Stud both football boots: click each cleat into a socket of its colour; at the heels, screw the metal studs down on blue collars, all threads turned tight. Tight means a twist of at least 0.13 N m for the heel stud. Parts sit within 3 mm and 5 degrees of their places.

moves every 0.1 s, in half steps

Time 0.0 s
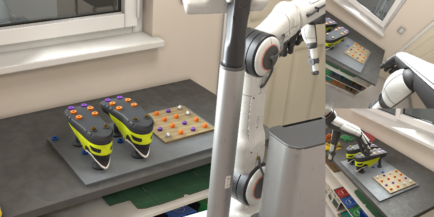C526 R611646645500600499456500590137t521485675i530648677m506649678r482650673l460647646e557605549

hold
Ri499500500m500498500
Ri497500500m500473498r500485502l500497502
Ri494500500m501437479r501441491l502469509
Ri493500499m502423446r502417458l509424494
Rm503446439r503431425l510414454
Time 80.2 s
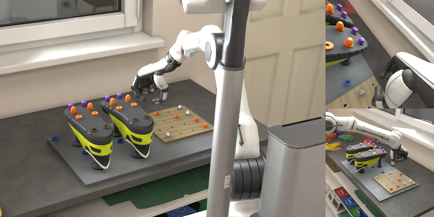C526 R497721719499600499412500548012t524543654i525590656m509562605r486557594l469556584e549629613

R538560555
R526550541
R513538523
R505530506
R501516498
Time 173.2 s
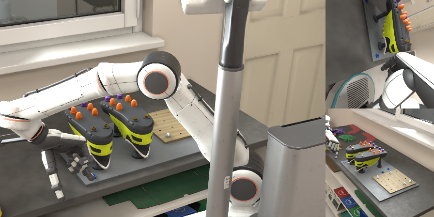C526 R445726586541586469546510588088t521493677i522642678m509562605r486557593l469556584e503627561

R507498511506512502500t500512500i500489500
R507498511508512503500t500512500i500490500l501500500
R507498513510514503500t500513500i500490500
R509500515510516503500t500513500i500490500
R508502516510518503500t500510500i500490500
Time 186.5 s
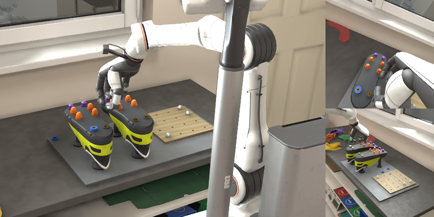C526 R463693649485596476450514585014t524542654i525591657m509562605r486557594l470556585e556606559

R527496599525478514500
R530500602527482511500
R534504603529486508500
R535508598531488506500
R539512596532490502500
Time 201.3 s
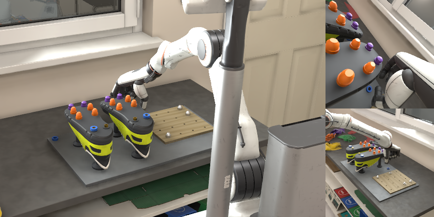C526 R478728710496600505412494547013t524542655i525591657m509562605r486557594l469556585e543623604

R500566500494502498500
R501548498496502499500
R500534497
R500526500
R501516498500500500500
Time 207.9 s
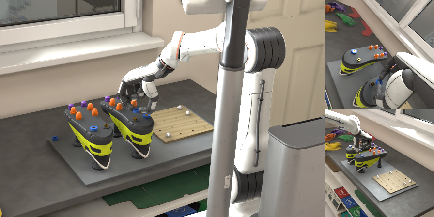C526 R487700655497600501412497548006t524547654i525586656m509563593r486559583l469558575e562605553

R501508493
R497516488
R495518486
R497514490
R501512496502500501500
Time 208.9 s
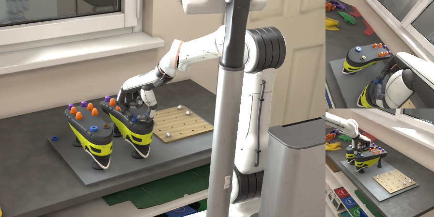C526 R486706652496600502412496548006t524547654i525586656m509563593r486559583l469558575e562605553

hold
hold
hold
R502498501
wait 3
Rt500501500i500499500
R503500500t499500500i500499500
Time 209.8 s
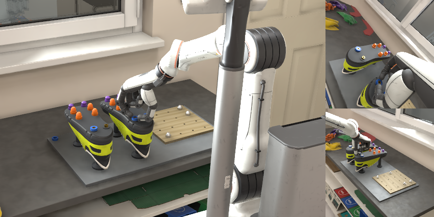C526 R486705652496600502412496548006t524547654i525586656m509563593r486559583l469558575e562605553

Rt500499500i500501500
Rt500498500i500502500
R500496500t501497500i500503500
R500494500t500497500
R501486498i500502500m500499504r500499503l500499502
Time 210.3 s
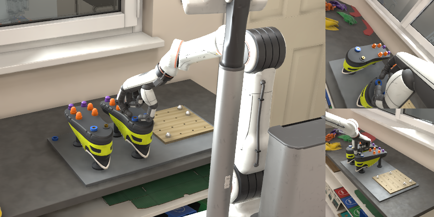C526 R486705652496600502412496548011t525544654i525589656m509563593r486559583l469558575e562605553

R501478498t500498500m500499508r500497505l501497504
R501468496t500499501m500500508r500496505l501497505
R499462492498500499500t500499501m500500507r500498505l501498504
R495448484i500501500m500500505
R490434474498500496500r500500503l500500503
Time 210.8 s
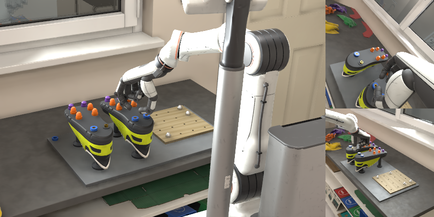C526 R486696651497600501412497548013t524542655i525591656m509562604r486556590l470555581e564605549

R490426467r500500502
R490428467498500496500i499500500r500501502
R492442471r499501502l500501502
R493458479
R496478489
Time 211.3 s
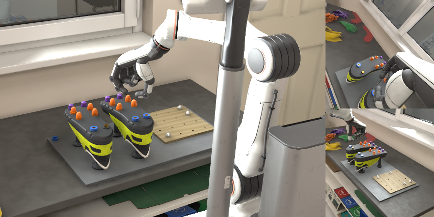C526 R483679643499600501413499548013t524542655i524591656m509562605r486557593l469555584e568606542

R500492497
Rl501500500
hold
R501500498498500499500 B501500500
B509503500
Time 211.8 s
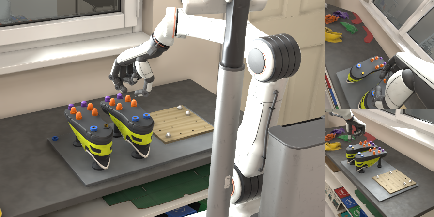C526 R483678642500600500412500548013t524542655i524591656m509562605r486557593l470555585e568606543

R502500501 B523508500
B537513500
B543515500
B539514500
B527510500
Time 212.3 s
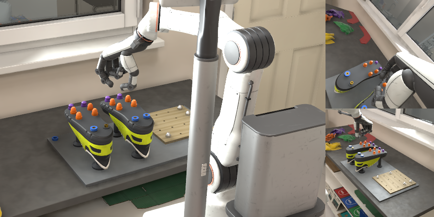C526 R471679654500600500412500548013t524542655i524591656m509562605r486557593l470555585e554606556

B512505500
hold
hold
hold
hold
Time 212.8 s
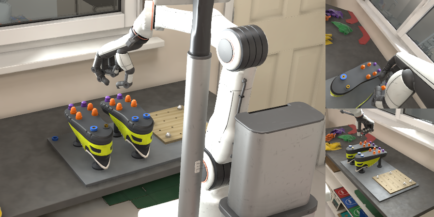C526 R467679658500600500412500548013t524542655i524591656m509562605r486557593l470555585e552606558

hold
hold
R493502502500492497500
R483506502499484494500
R474514505499476492500
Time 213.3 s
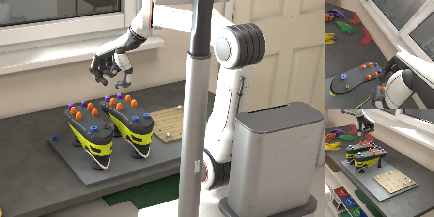C526 R465679658502600500410502543013t524542655i524591656m509562605r486557593l470555585e550606561

R469516507499470492500
R465518509499466492500
R464518510499466492500
R463520512499464494500
R465520513499464494500
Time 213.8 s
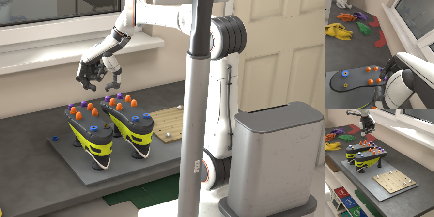C526 R456684661511599501401511513013t524542655i524591656m509562605r486557593l470555585e540606576

R463518515500464497500
R462520516500464497500
R461522518500464500500
R461522518500464500500
R461522520500464503500
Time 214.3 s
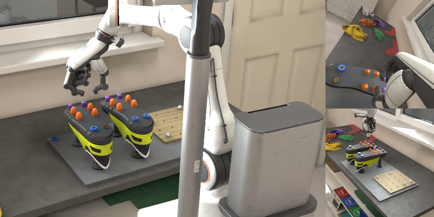C526 R445690666513599505403514479013t524542655i524591656m509562605r486557593l470555585e529610591

R460522522500464503500
R460524522502464504500
R458524521501464506500
R457524522501466508500
R458526525503466510500
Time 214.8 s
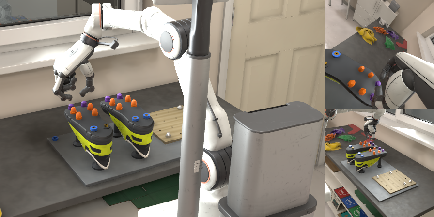C526 R433697672506599510416510447013t524542655i524591656m509562605r486557593l470555585e517619606

R458528525503466510500
R458528525503466512500
R456530527502466514500
R456530527503466515500
R456534527506468515500
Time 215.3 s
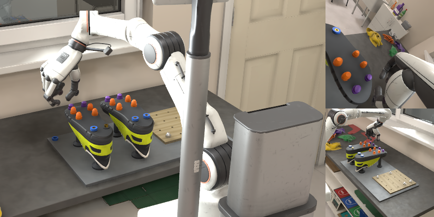C526 R420706680492599512437504423013t524542655i524591656m509562605r486557593l470555585e505633619

R460538525505470514500
R465562516498478509500
R474586505493488502500
R488594493491494495500
R501586486491498493500
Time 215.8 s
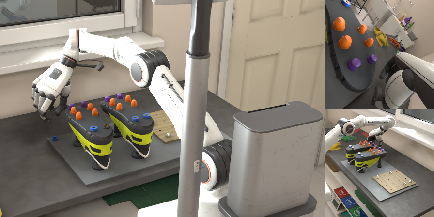C526 R411724682485599506452499412013t524542655i524591656m509562605r486557593l470555585e496651629

R509566482491500493500
R511548486494500495500
R506534492497500498500
R502526497
R501516498
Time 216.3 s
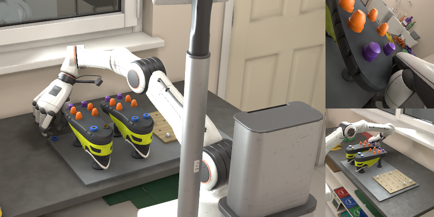C526 R412738679490599501452496412013t524542655i524591656m509562605r486557593l470555585e494656631

hold
hold
hold
R486488489
R467476477
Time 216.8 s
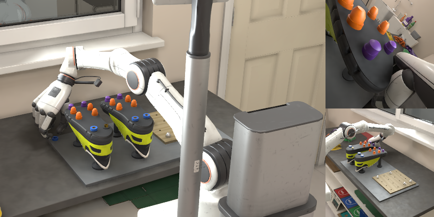C526 R411738679490600501452496412013t524542655i524591656m509562605r486557593l470555585e493657631

R450464466
R444460464
R452466470
R466474476
R484486488
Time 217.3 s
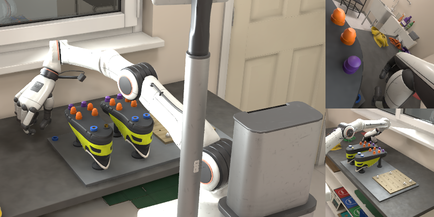C526 R398730671490600501452497412013t524542655i524591656m509562605r486557593l470555585e488660627

hold
hold
hold
hold
hold
R503496500
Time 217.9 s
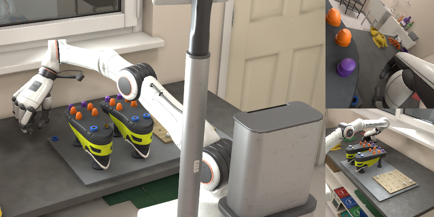C526 R397729670490599501452496412013t524542655i524591656m509562605r486557593l470555585e487660627

hold
hold
hold
R518506506
R532514515
R538518520
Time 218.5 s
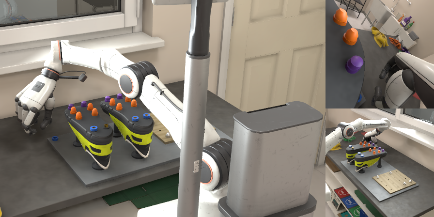C526 R400731672490599501452496412013t524542655i524591656m509562605r486557593l470555585e489658627

R536518518
R538516520
R536516518
R535518517
R532518515
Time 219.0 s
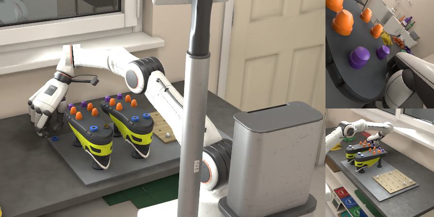C526 R410736677489599501452496412013t524542655i524591656m509562605r486557593l470555585e493655630

R521516512
R511516506
R506518502
R504520501
R503524500
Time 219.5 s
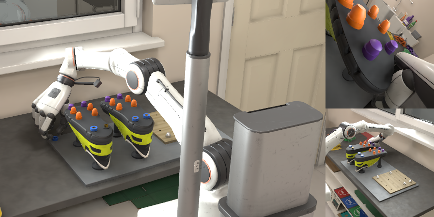C526 R412740679492600501452497412013t524542655i524591656m509562605r486557593l470555585e493657631

R503522500
R503516500
hold
hold
Rt500499500
Rt500502500i500497500
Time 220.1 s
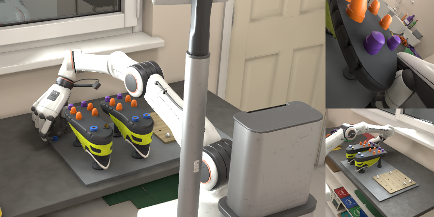C526 R412742679493600501453497412013t524542655i524591656m509562605r486557593l470555585e492660631

R504502501t500508500i501492500
R504500501t500501500i500499500
Rt501503499i501498499m500500497r500501498l500500498
Rt501502499i500498499m500500495r500500496l501500496
Rr500500496
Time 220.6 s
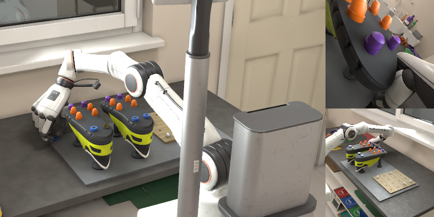C526 R412742679493600500453497412006t524547654i525586656m509562602r486557591l470556583e492660631

Rm500500495r500500496l501501496
Rt501503499i500498499m500500496r500501496l501501496
Rm500500496r500501496
Rm500500496r500501496l500501497
Rm500501497r500501497
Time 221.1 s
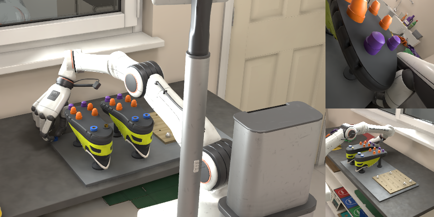C526 R412742679493600500453497412005t524548654i525585656m509562595r486557585l470557577e492660631

Rm500501498r500502498l500501498
hold
Rm500500499r499502499
R504500501
R504494501
R504486501
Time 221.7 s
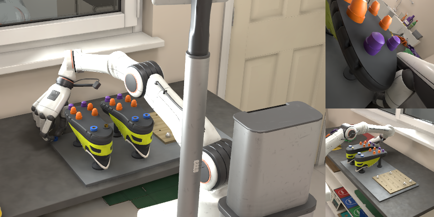C526 R412742679493600500453497412005t524548654i525585656m509563593r485560583l469558575e492660631

R503476502503502510500
R502466507505502509500
R496452512509504512500
R491436515511504511500i500498500
R492412517513502513500t500501500i500499500m500500502r500500501l501500501
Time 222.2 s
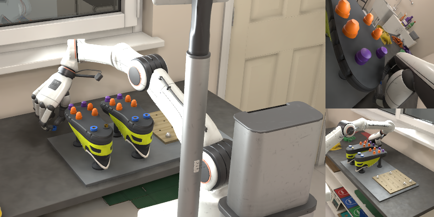C526 R410730682486599506452499412005t525548654i525585656m509563593r485560583l469558575e495653630

R497398510514504511500m500500503r500499502l501499502
R515402494511516506500t500502500r500499502
R530416475504526498500i500498500
R543426465502534494500m500499501r500500501
R549434457501536493500i501497499
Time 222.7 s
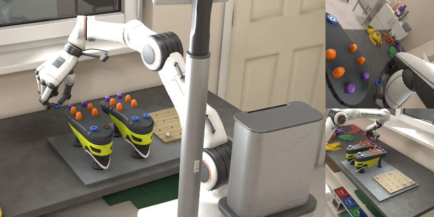C526 R415708679487598515437504422004t524549655i525585657m509563596r486559585l470557577e505632618

R557442450496538495500t500503499
R563454448496538495500i501496498m500500499r500500499
R569464444495538496500m500501498l500501499
R568474442495538496500r500501498l500501498
R569484444495538496500m500501498
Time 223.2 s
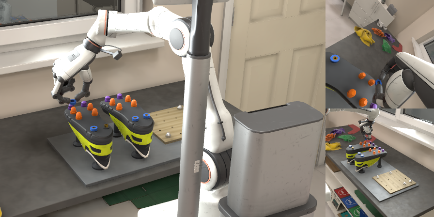C526 R434696663497599516412505454004t524548655i526585657m509563594r486559584l469558576e524612596

R569490444496538499500r500501498
R567496446494536501500
R568502449494538501500
R565506452496538502500
R561508454495536504500
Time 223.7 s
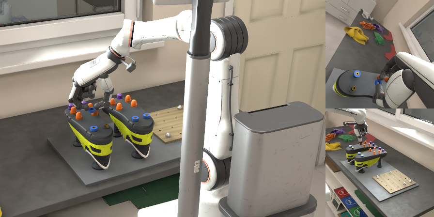C526 R451697649500599512401501488005t524548655i526585657m509563593r486560583l469558575e542605573

R556508460496536505500
R553510465498534506500
R544508473499528504500
R532506482499520504500
R519504489499512502500
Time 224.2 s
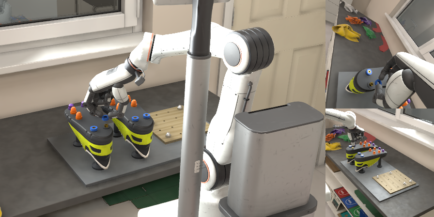C526 R462699642497599511401496513005t524548655i526585657m509563593r486560583l469558575e555607555

R508502496
Ri500497499
Rt500503499i500498499m500500501r500500501l501500501
Rm500499502r500499502
Rl501499502
R501500498m500499502r500499502
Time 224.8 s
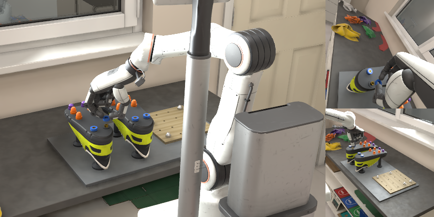C526 R463699641498599510401496515004t524549655i525585657m509562595r486559585l470557577e556607554

R503506490
R502512484
R501512486
R502508491
R501508496
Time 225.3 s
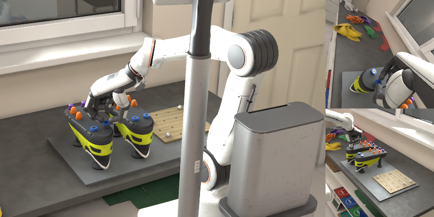C526 R463702638498599510401496515004t524549655i525585657m509562596r486559585l470557577e557607553

R501508498
R502510501
R502508501
hold
hold
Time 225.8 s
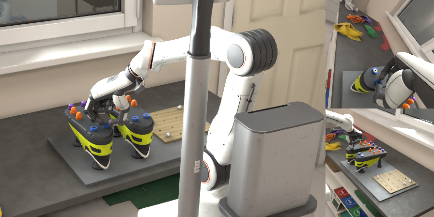C526 R463704638498599510401496515004t524549655i525585657m509562596r486559585l470557577e557607553

hold
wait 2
R501502498
hold
hold
R500500500t500502499
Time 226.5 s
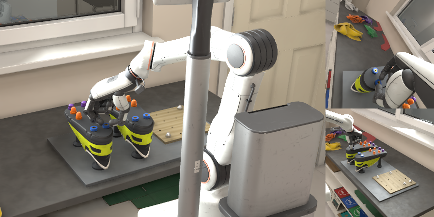C526 R463704638498599510401496515004t524549655i525585657m509562596r486559585l470557577e557607553

R500502500t500501500i500499500
Rt500499500i500501500
R501500498
R501498498t500498500i500502500
R502494501t500497500i499503500
